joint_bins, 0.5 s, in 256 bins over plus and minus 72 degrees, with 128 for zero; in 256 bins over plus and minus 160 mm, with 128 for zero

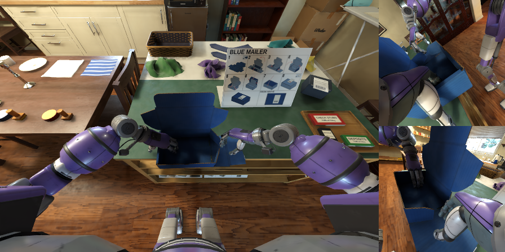R joints 14 57 -29 112 77 -47 -11, 321 -169 47, -24 29 -93, 77 64 0, 34, tips 15 23 125, 21 71 125, 4 71 125, -12 72 122. L joints 26 43 -39 109 68 -67 -53, 322 123 20, 1 4 -100, -3 100 4, 96, tips 15 12 123, 21 -105 125, 4 -106 126, -12 -107 121. Torso joints 515. Base. Head 0 57. Camera 100 1 577, 54 0 -84, 0 -100 0

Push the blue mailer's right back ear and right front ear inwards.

128 128 128 128 128 128 128 90 128 128 128 128 128 128 128 128 128 128 128 128 128 128 128 128 128 128 128 255 128 128 128 128 128 128 129 131 129 128 128 128 128 128 128 128 128 128
